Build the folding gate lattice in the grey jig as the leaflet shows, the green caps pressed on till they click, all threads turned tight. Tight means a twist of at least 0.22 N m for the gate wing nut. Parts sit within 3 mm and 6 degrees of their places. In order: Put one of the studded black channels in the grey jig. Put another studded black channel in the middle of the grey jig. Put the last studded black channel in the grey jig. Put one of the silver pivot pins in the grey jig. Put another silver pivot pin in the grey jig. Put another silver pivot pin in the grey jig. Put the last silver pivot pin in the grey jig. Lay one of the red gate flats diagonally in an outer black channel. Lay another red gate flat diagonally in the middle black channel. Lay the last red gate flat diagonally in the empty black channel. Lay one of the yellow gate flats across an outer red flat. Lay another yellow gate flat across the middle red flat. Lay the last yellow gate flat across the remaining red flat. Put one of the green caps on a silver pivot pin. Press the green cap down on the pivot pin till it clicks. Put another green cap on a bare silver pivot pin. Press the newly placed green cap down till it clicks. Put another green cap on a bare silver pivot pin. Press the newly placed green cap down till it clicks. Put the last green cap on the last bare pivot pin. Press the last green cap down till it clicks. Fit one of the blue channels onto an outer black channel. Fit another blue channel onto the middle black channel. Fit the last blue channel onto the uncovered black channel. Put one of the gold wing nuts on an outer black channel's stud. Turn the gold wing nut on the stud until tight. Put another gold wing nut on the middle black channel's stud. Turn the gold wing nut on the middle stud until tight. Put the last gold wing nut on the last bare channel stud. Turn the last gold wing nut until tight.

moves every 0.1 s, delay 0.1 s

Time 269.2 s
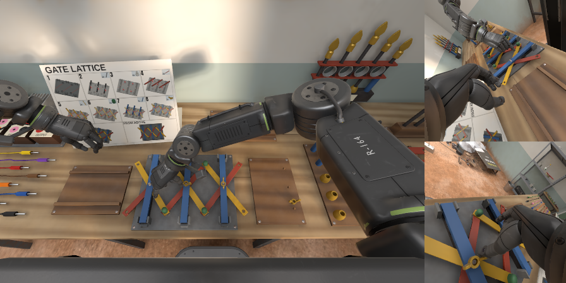C554 R468637302500600500413499450047t517501605i513583606m505537563r492534555l482533550e555563314 L412613324500600500400500500020t513477604i520444605m506444605r492466556l482467550e375550257 E500555

R512500510t493497499
R514500507t494496499
R515500503t495494498
R516500499t497492498
R515500494t499492498e509493501
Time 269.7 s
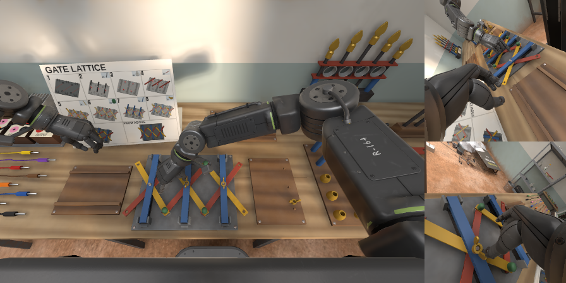C554 R472637305499600500413500450046t509501605i513583606m505537563r492534555l482533550e559564313 L413613324500600500400500500020t513477604i520444605m506444605r492466556l482467550e376550257 E500555

R514499491t501492499e508492501
R511499488t503493499e506492501
R508499485t505494499e505497500
R504500485t507496500e501498500
R500500485t508499500
